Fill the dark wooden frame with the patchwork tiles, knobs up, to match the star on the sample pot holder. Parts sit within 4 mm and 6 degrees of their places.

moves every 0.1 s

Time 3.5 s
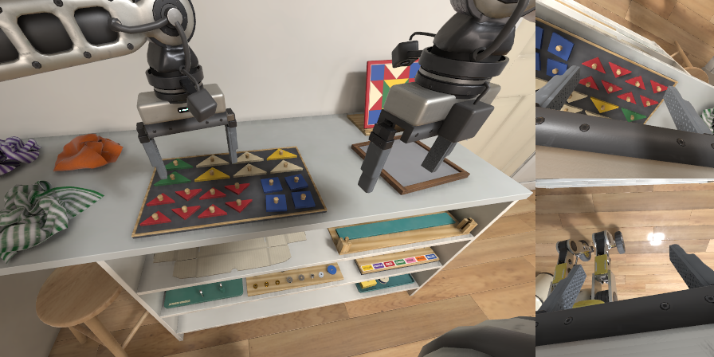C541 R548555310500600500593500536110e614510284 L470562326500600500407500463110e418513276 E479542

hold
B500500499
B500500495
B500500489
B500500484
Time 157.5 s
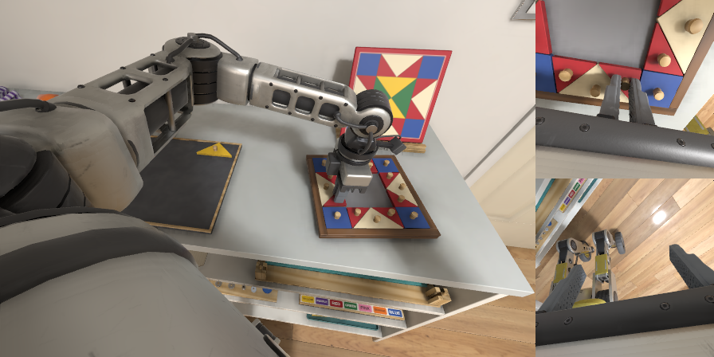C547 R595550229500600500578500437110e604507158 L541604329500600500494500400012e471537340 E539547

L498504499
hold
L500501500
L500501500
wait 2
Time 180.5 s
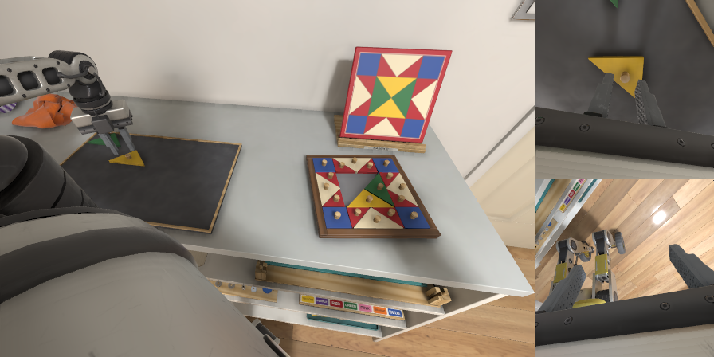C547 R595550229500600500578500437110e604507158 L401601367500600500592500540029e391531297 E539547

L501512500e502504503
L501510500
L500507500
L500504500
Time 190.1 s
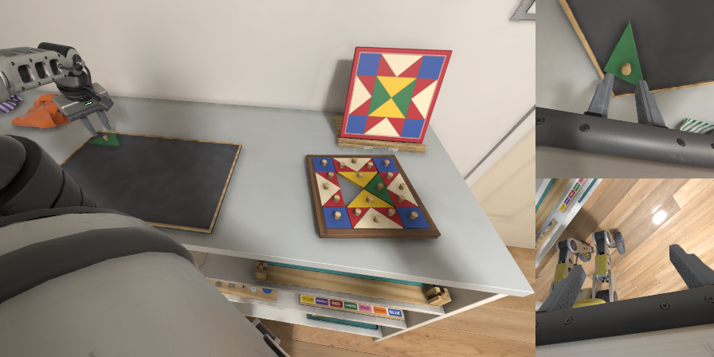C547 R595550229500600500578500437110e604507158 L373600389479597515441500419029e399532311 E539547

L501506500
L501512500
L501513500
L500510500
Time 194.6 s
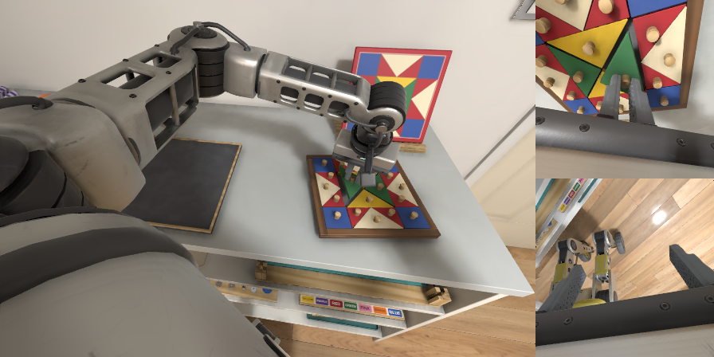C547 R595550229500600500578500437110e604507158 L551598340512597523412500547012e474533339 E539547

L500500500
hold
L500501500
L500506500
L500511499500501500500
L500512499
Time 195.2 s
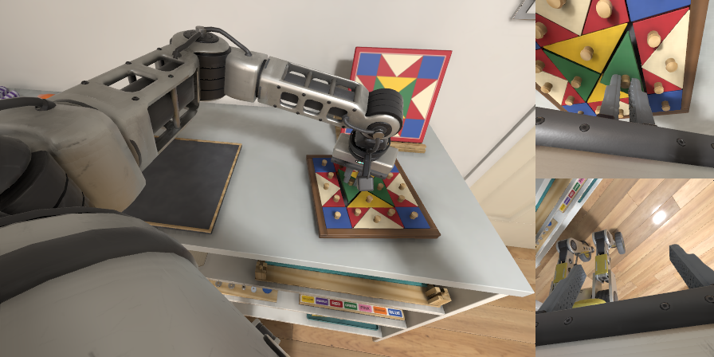C547 R595550229500600500578500437110e604507158 L551601339512597523412500548012e475534339 E539547

L500509500
L500507500
L500505500
L500503500
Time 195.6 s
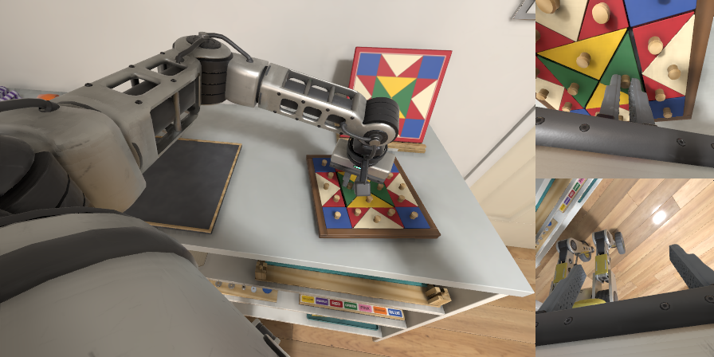C547 R595550229500600500578500437110e604507158 L551604339513597523412500548012e475536339 E539547

L500502500
hold
hold
L500501500500500500517
hold
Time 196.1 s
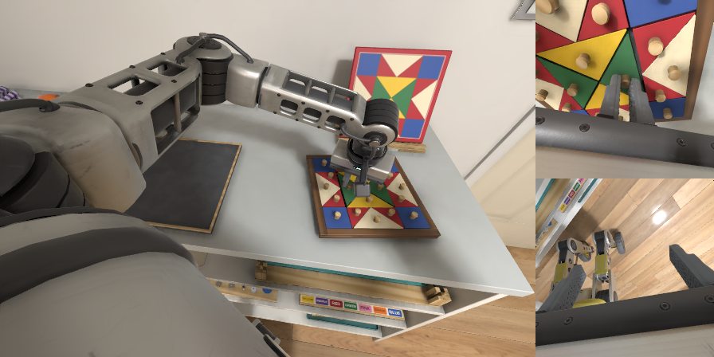C547 R595550229500600500578500437110e604507158 L551605339513597523412500548012e475536339 E539547

hold
hold
L500493499
L500482499
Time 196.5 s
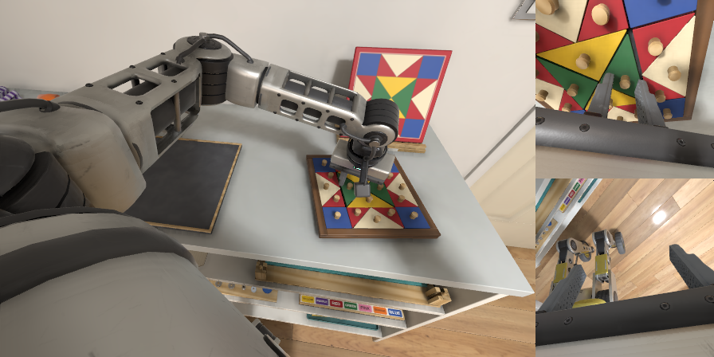C547 R595550229500600500578500437110e604507158 L551604339513597523412500548029e475536339 E539547

L503470495500501500500
L508461488500502500500
L514458480501504500500
L518462473502506499500
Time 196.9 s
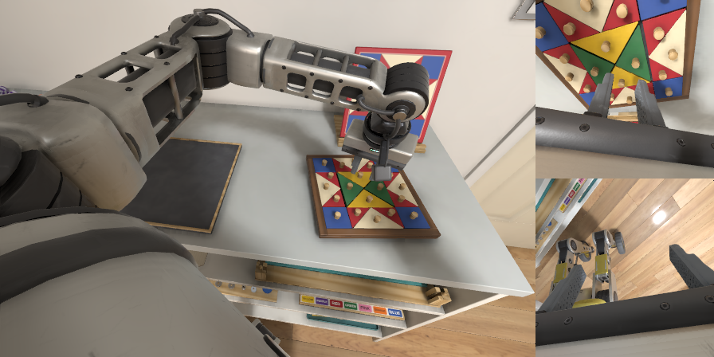C547 R595550229500600500578500437110e604507158 L555588334514596523414500551029e477529339 E539547

L522470466502507499500
L525476463502507499500
L527480461502507498500
L527484459502507498500
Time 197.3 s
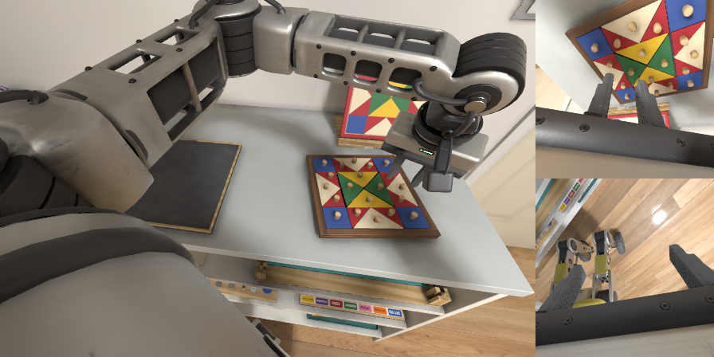C547 R595550229500600500578500437110e604507158 L565576318518595525420500560029e489523334 E539547

L527486459502507499500
L527488460501507499500
L523491464501505499500
L518493472501504499500
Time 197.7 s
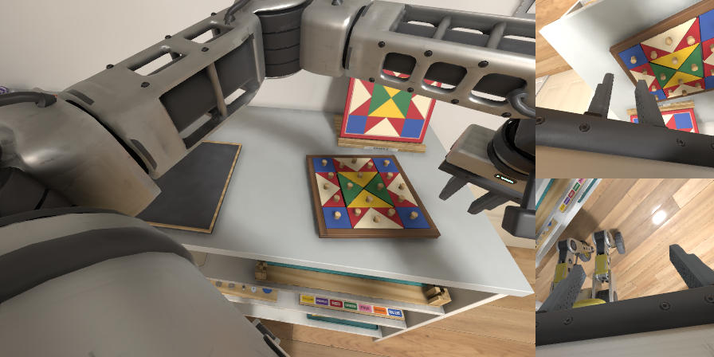C547 R595550229500600500578500437110e604507158 L576571302522594525426500567029e504519325 E539547

L511495483
L504498494
L501500499
hold
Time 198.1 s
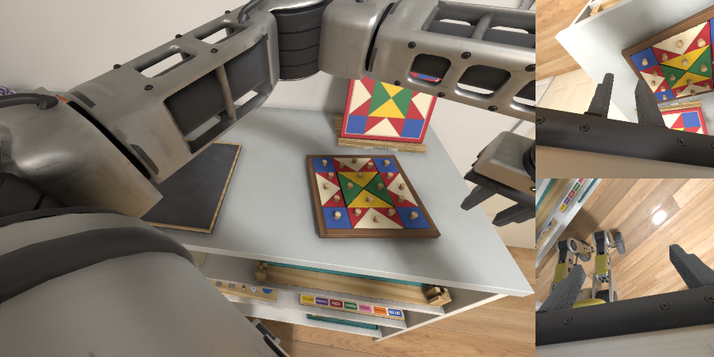C547 R595550229500600500578500437110e604507158 L580570296523594525427500569029e507519322 E539547

hold
hold
hold
hold
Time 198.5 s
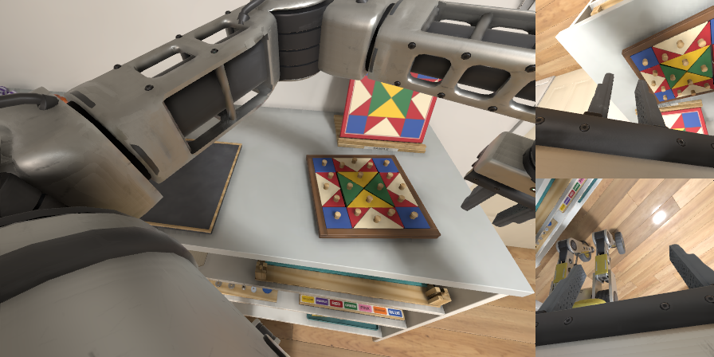C547 R595550229500600500578500437110e604507158 L580570296523594525427500569029e507519322 E539547

hold
hold
hold
hold
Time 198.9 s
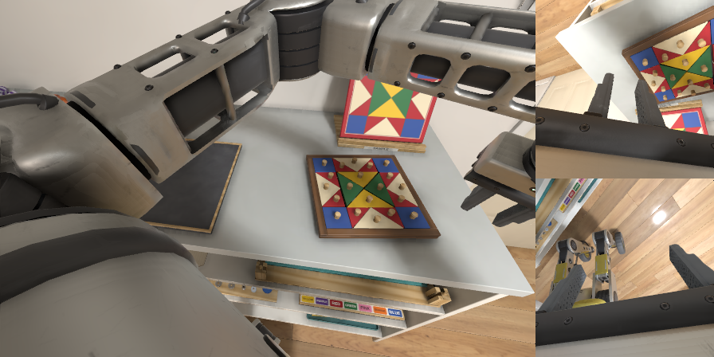C547 R595550229500600500578500437110e604507158 L580570296523594525427500569029e507519322 E539547

done
